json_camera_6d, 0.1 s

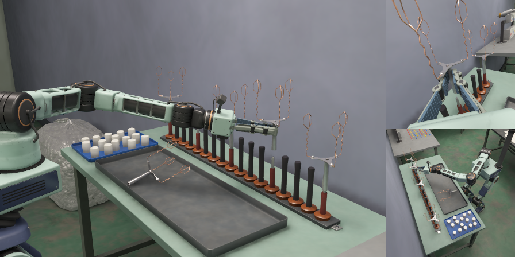R 243 4 1452, 98 16 -7, -12 32 -94, 13. Base. Camera 696, -2 -95 -32
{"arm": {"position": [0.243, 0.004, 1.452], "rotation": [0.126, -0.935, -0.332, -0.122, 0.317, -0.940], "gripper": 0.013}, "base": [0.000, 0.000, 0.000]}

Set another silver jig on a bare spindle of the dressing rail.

{"arm": {"position": [0.242, 0.014, 1.459], "rotation": [0.124, -0.935, -0.331, -0.122, 0.317, -0.941], "gripper": 0.000}, "base": [0.000, 0.000, 0.000]}
